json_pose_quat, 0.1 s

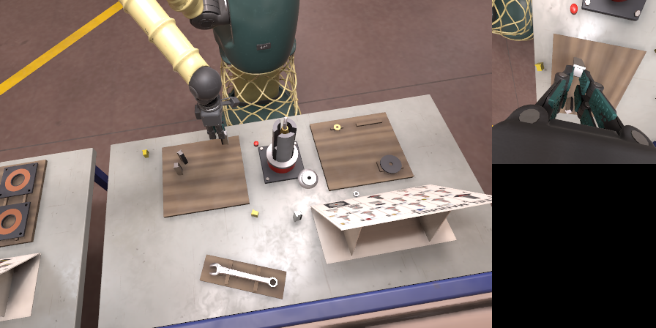R 640 -228 160, 1 -1 -100, 99 -11 1, 13. Base. Camera 1199 -154 993, -46 1 -89, 13 99 -6
{"arm": {"position": [0.640, -0.228, 0.160], "rotation": [0.006, 0.744, 0.668, -0.002], "gripper": 0.013}, "base": [0.000, 0.000, 0.000]}

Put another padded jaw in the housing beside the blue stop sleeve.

{"arm": {"position": [0.641, -0.213, 0.174], "rotation": [0.005, 0.606, 0.796, -0.002], "gripper": 0.008}}
